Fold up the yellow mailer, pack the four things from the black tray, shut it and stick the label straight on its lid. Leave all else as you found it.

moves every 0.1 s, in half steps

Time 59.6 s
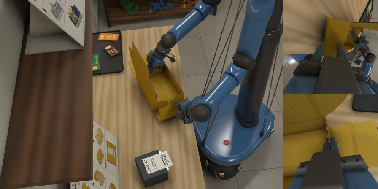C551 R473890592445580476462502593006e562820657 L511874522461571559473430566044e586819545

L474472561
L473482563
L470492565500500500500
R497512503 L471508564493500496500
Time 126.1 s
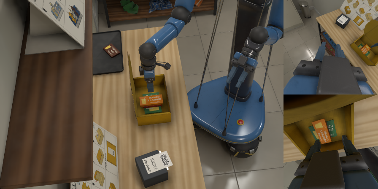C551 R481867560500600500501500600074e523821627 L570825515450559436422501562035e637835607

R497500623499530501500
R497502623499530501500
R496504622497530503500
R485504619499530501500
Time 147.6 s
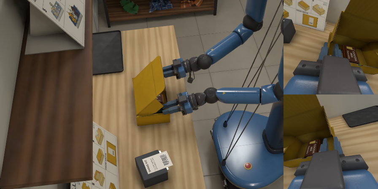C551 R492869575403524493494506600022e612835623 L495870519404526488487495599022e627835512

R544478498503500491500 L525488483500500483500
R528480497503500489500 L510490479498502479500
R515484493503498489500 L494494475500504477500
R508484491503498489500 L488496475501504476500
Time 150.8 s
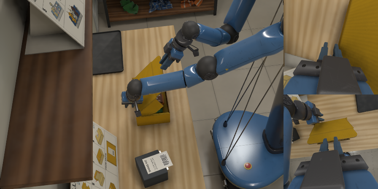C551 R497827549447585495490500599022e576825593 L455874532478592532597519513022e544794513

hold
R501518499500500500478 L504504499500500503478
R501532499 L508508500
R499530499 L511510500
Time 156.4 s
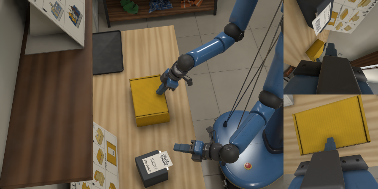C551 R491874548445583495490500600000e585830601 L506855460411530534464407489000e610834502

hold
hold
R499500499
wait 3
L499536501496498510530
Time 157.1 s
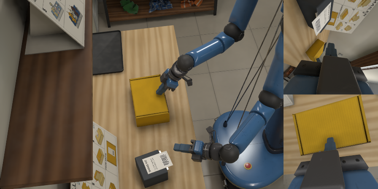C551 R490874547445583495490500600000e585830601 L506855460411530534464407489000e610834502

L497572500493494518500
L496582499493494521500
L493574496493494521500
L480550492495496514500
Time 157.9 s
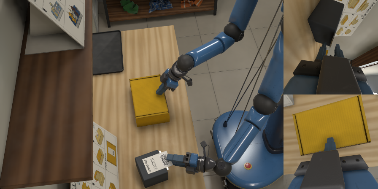C551 R490874547445583495490500600000e585830601 L498875457405514528484401494030e601831493

hold
hold
hold
R501500501500500500532 L501500501500500500470
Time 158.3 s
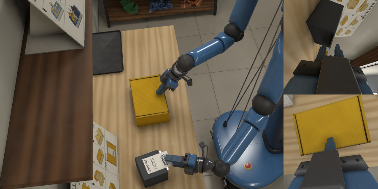C551 R490874547444583495490500600000e585830601 L497875457405514528484401494030e601831493

hold
hold
R500500500 L500498500
hold
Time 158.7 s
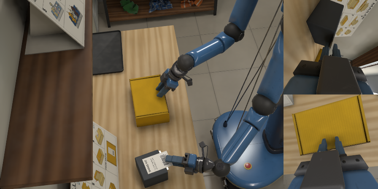C551 R490874548444583495490500600032e585830601 L497875457405514528484401494009e601831493

hold
hold
hold
R499482499 L500484500
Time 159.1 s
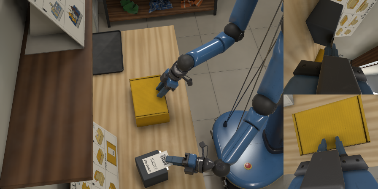C551 R490874548444583495490500600032e585830601 L497875457405514528484401494004e601831493

R496452501 L500452500
R482442507500498494500 L499426513
R458456515503498486500 L499422535
R438474521503498480500 L492440568501504501500
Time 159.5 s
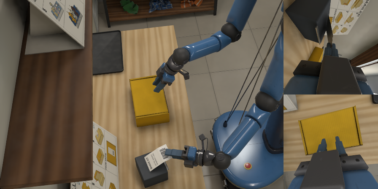C551 R486864549449586495489499599032e579827599 L497862460405515528483402494004e606833500

R430486524503498477500 L487472605501508501500
R427490524503496477500 L483494626500508500500
R428490525503496477500 L483500632500508500500
R431488525504496479500 L485500633501510501500
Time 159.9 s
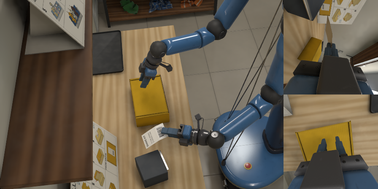C551 R469862554465594495487500599032e560817595 L493858486407515533482402495004e614835510

R431486522504496479500 L486498632500510503500
R446488518503498483500 L486498632499508501500
R477494509 L486502632500508500500
L486500632500510500500
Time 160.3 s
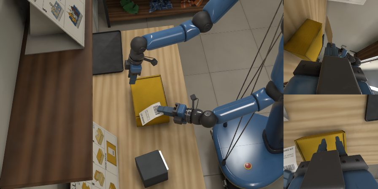C551 R458859558476597497485500599032e545803593 L490858512409514538483402496004e619835514

L488500633500510500500
L488502630501508501500
L488506625500508500500
R504508490 L490520599500508500500
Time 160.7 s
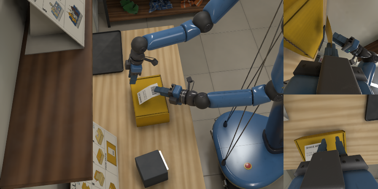C551 R459859558476597497485499599032e546804593 L488859541411514543483401497004e618835514

R515526473 L497542558
R524536461 L502554524
R526538459 L507548507
R521528467 L507532501
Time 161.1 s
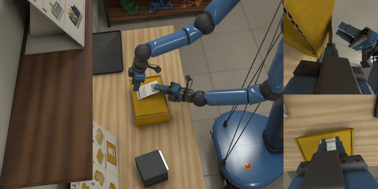C551 R462865552476597497485500599032e548804589 L487868552412513546483401497004e614835515

R510512484
hold
hold
hold
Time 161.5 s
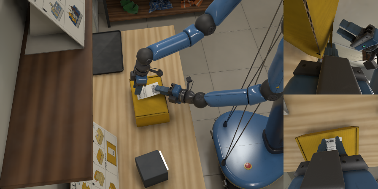C551 R464868549476597497485499599032e548804588 L488870552412514546483401497004e614835515

hold
R496518499500500497500 L501500499
R490534499500500494500
R493534499
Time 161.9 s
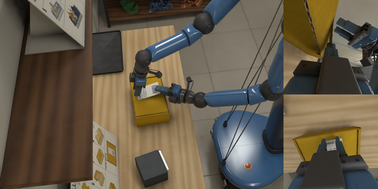C551 R463872549478598497485500599032e545800587 L488870552412514546483401497004e614835515

R497526500
R500514500500500500500
hold
hold
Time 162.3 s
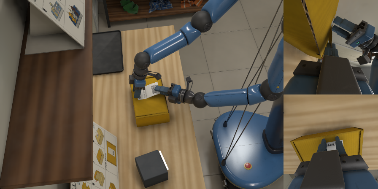C551 R463875548479598497485500599032e543797587 L487870552412514546483401497004e613835515

L499500499
hold
hold
hold
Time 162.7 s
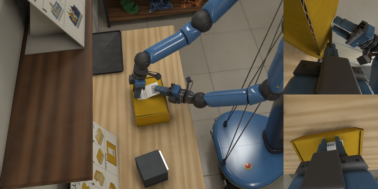C551 R463875548479598497485500599032e543797586 L487870552412514546483401497004e613835515

L500500500500500500510
L500500500500500500508
hold
hold
hold
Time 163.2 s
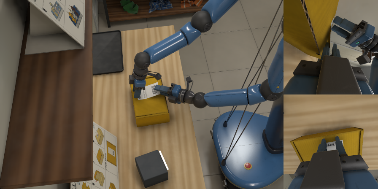C551 R463875548479598497485500599032e543797586 L487870552412514546483401497012e613835515

hold
L500502500
L524500504
L555500509
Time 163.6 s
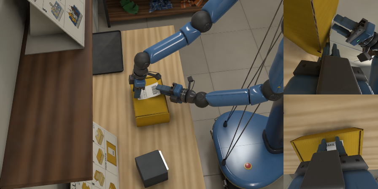C551 R463875548479598497485500599032e543797587 L489870553412514546483401497012e615835515

L562514513
L545532514
R516510504501500499500 L519548512
R534510508500500497500 L504570513
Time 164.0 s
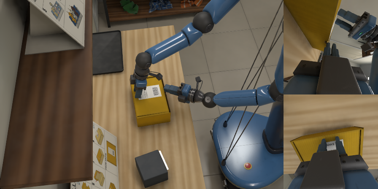C551 R465875548479598497485500599032e545799587 L499873555411509546488401496006e622835513

R544512509500500494500 L500570511
R543512511 L503566508
R540512511500500494500
R540512511501500493500
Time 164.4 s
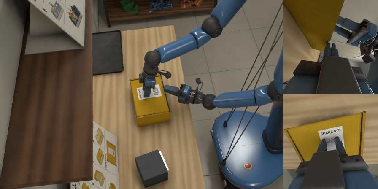C551 R476875550480598497485500599032e555811591 L499874555411505545492400495005e619835514

R541510509503500491500
R544512509501500490500
R544512509
R543510511501500493500 L502564510495502479500
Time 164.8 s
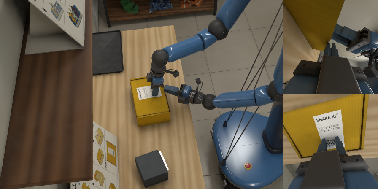C551 R486875552483599498485500599032e562818594 L498874555411505545492400495005e619835514

R527510510501500493500
hold
hold
hold
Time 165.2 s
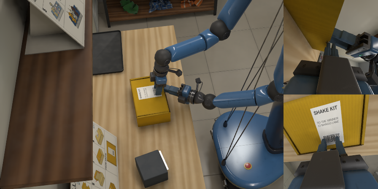C551 R489876552485599498485500599032e565820595 L498874555411506545492400496005e619835514

hold
hold
hold
hold
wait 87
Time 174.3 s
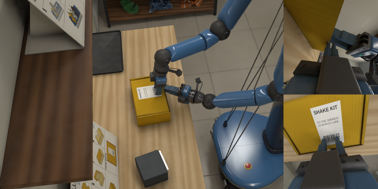C551 R489876552486599498485500599032e565820595 L498873555411506545491400496005e619835514

L503546506
L501526504
L500508503
L501494501
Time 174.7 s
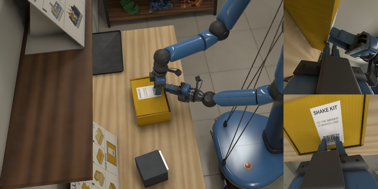C551 R489876553486599498485500599032e565820595 L498872555412511546487401497011e622835513

L511494503
L524496504
R499508501 L533496498
L532496492
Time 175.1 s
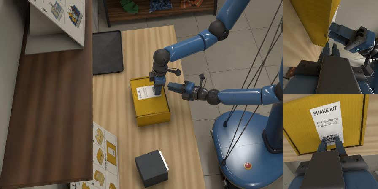C551 R489876553486599498485500599032e565820595 L505870555412514546483401498012e628835512

L520498494
hold
hold
hold
hold
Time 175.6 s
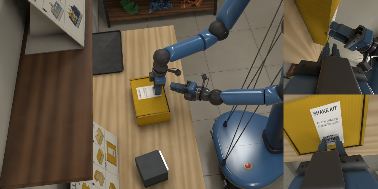C551 R489876553486599498485500599032e565820595 L506870555412514546483401498012e631835511

hold
L499504499
L497506497
hold
hold
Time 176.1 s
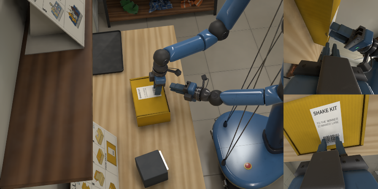C551 R489876553486599498485500599032e565820595 L506870555412514546483401498012e631835511

hold
R497478509499498501518 L508488466500500500538
R493448521500498503500 L517474430
R488442547500500508500 L522470421
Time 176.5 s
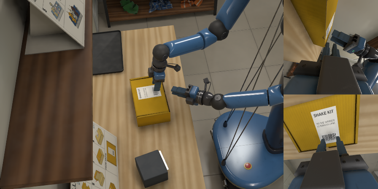C551 R487868556485599498484500599043e565820596 L508867545412514546483402498012e635834512

R485456575499500513500 L522470421
R486462589497498514500 L523470422
R483464592497498514500 L519472429
R480466589499500513500 L511484457
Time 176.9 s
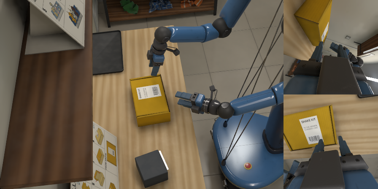C551 R484860576474596495484500599050e570825605 L513861528412514546483402498050e640833518

R480470581499500513500
R489482548 L497500497
R499494516
R500500500
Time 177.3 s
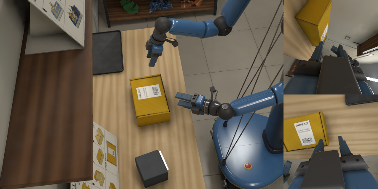C551 R482856585470595495483500599050e572827610 L513861528412514546483402498050e640833519

hold
hold
hold
L501498501
